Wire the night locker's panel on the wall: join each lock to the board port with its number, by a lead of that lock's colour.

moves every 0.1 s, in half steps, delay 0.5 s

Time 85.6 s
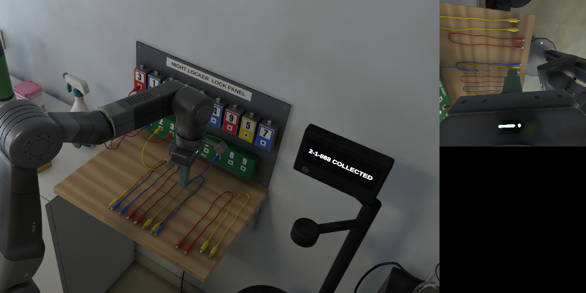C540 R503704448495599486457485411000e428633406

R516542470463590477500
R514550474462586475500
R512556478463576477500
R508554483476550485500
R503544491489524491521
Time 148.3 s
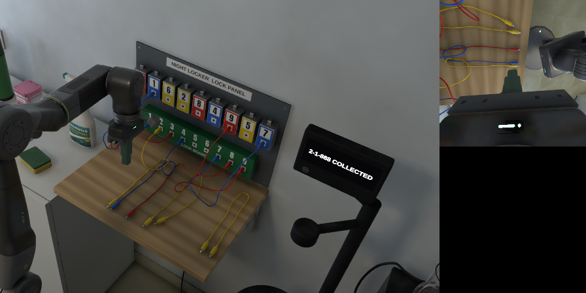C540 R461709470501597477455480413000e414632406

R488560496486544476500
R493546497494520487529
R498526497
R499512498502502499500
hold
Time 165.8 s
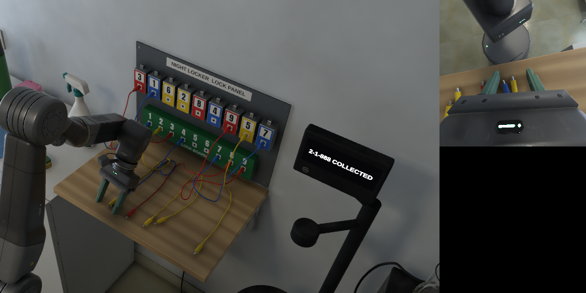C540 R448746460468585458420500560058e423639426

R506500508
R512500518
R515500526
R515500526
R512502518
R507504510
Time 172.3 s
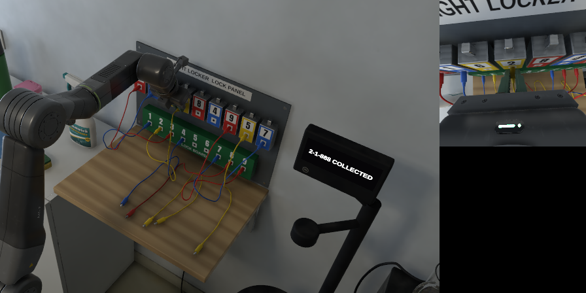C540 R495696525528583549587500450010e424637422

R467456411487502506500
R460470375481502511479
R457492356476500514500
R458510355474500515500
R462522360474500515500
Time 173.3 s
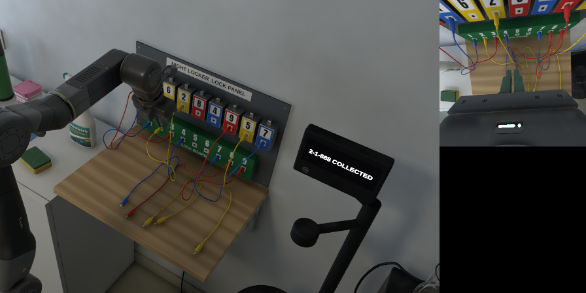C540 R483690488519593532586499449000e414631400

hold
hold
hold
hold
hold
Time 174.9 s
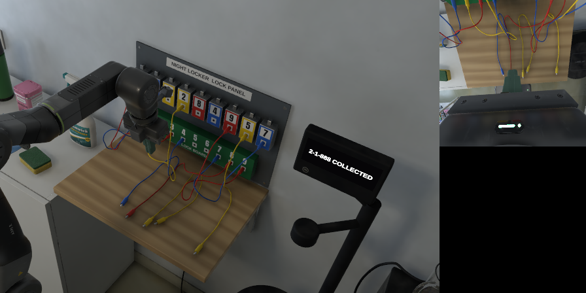C540 R479694470511597519586500449000e409629391

R514526478487404521500
R514528478491404526500
R517528479497406531500
R517530479501408533500
R516532480507408536500
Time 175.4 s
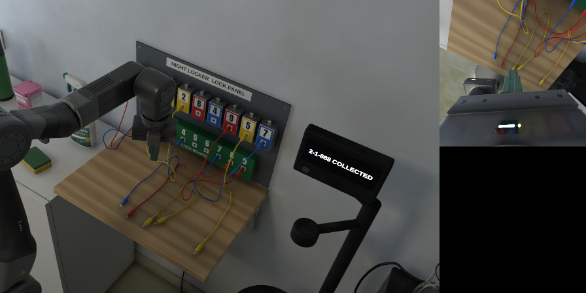C540 R481699466497600505599502511000e417631400

R513534479512410540500
R516540480517414544500
R514548481521416546500
R512556482524422544500
R509560484525432541500
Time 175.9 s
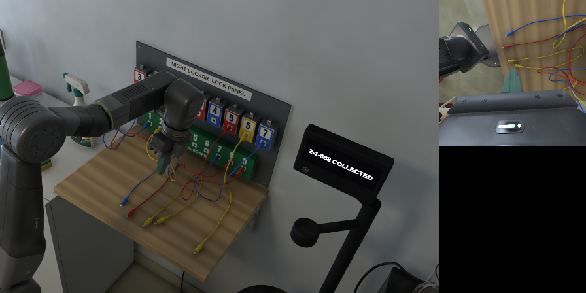C540 R486706461476596487552524582000e429635411

R505554489516458528500
R502544496509482513522
R498526497505494504500
R498512497
hold
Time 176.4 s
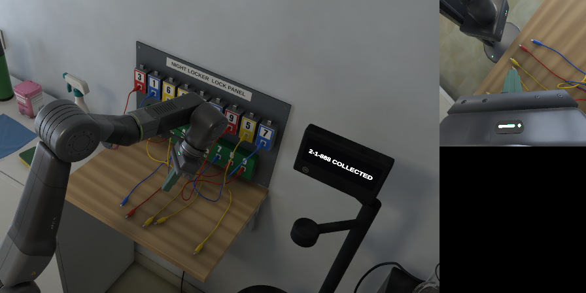C540 R490718456455585474470513595000e443642421

hold
hold
hold
hold
hold
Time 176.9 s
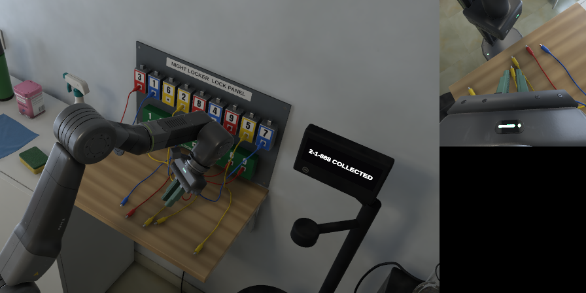C540 R491728455448581472451499587022e449646425

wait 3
R493520497
R491544494
R490554492
R490552492
R491546494501500497500
R492536496
R495526496
R496518498
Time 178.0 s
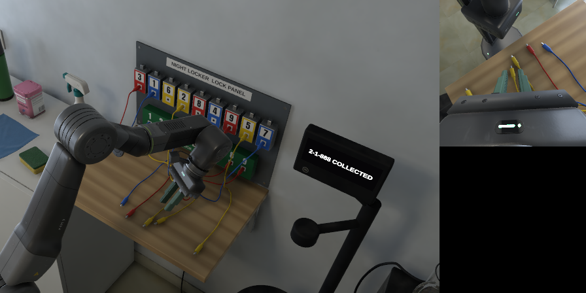C540 R491733454449581472451499587022e449647426

R497510499
R497504499
hold
R499500498500500500478
hold
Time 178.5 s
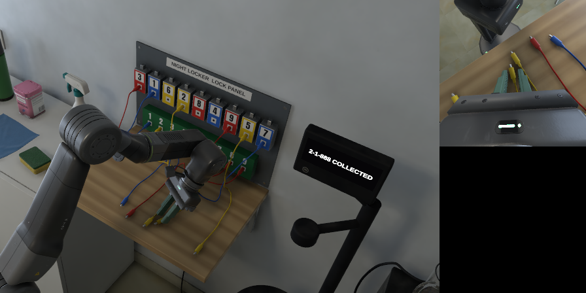C540 R489744453449581472451500587022e451649428

hold
hold
hold
hold
hold
hold
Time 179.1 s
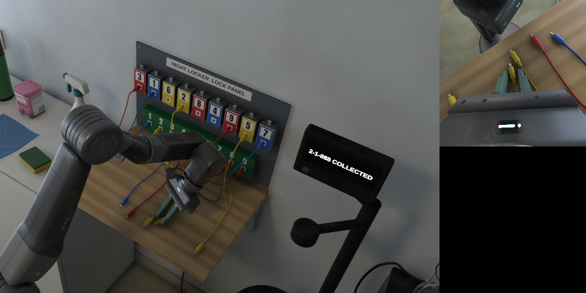C540 R489746453449581471451500587011e452649428

R501466502499506496500
R506428508498514489500
R511396517494532477500
R515382526491550468500
R516378535491568461500
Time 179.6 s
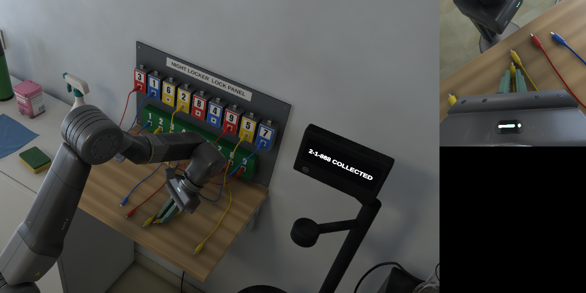C540 R489746453449581472451500587010e451649428

R518384541493580457500
R519400547497588456500
R520420552502594460500
R521442553509598467500
R521458556517598472500
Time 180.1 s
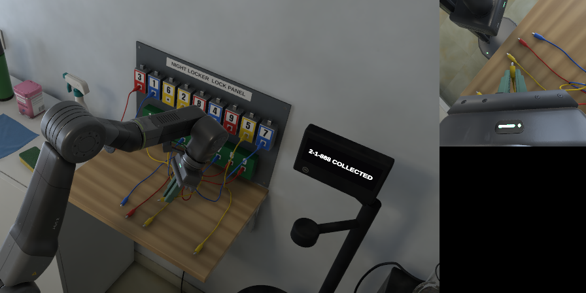C540 R492723458459589480479511597010e444643421

R522478558523598477500
R521496560528598484500
R523520564535598491500
R526538567541596497500
R528562570547592502500
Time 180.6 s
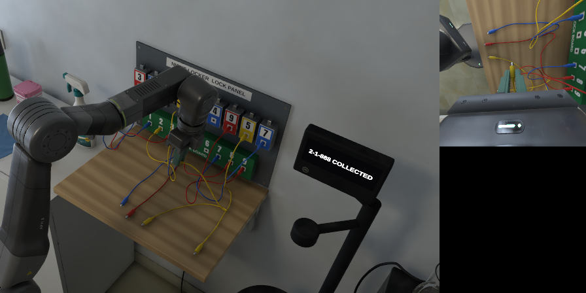C540 R498702471487599506562504579010e432636413

R531580575548584507500
R533590574544570509500
R531590568537552509500
R524574551523530506500
R518550534
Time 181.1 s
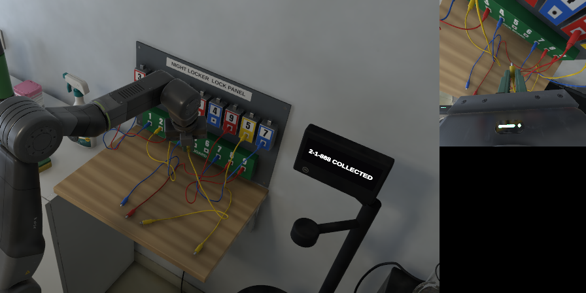C540 R505705489515593535599485499010e426634409

R509528518
R503512508500500500500
hold
R499500498
hold
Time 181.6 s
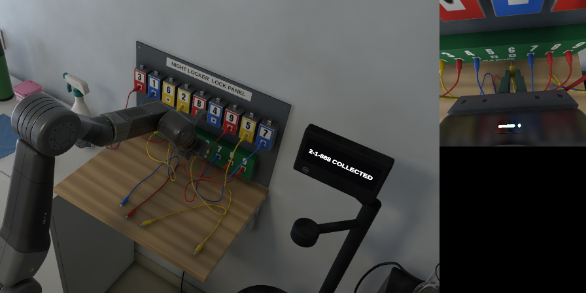C540 R513726506530581551587499450010e432638419

hold
hold
hold
hold
R501496502502500499500
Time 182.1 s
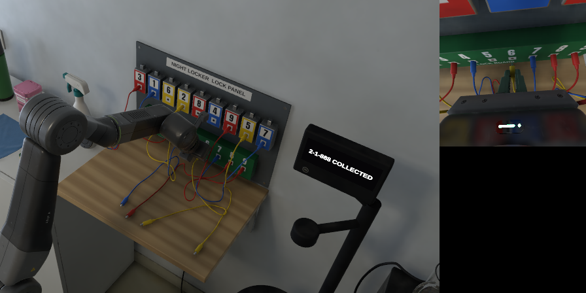C540 R514729508530581551587500450010e434640422

R503496505
R504498507
R503498508
R504498509
R505498511
R507498514
R509498518
R511498519
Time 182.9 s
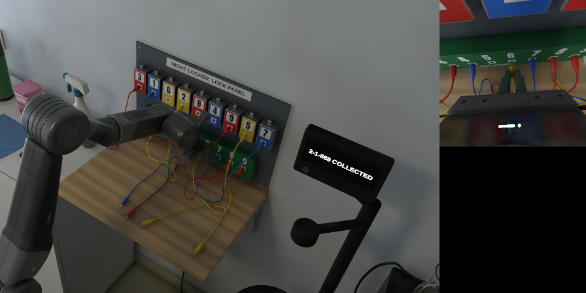C540 R515729509530580551587500450010e435641424

R512500521
hold
hold
hold
hold
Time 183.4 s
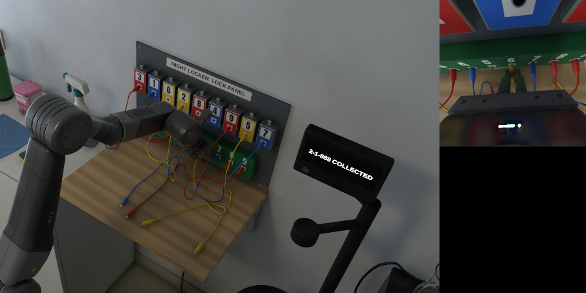C540 R516729511529581550587500450010e436642425

R502500506
R497500499505500497511
R496500498
hold
hold
hold
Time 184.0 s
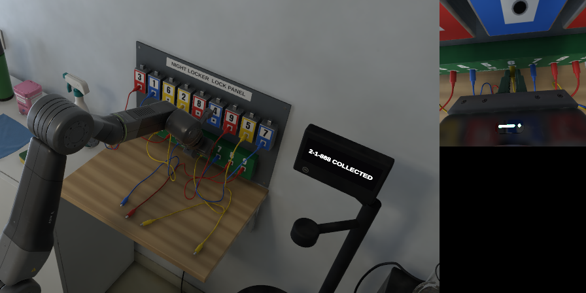C540 R517729512529582550587500450010e437642426

hold
R497494495
R489478481
R479458461
R466440434
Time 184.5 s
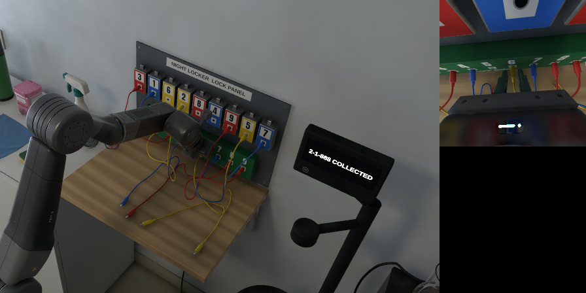C540 R517729512530580551586500450021e436642425

R456434412498500501500
R450432396495500503500
R448438390487498506479
R448440390481498511500
R450440389476500514500
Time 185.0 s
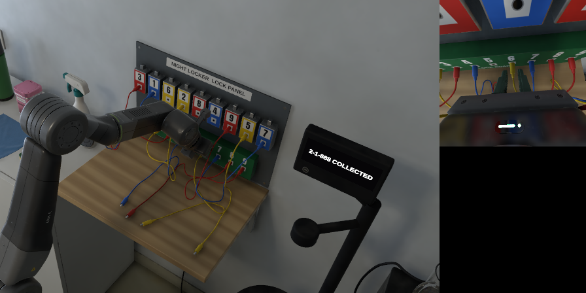C540 R515725508530580552587500450021e433639421

R458440394471500517500
R465442408467500519500
R477452433467500519500
R488466457472502516500
R497482481482502509500
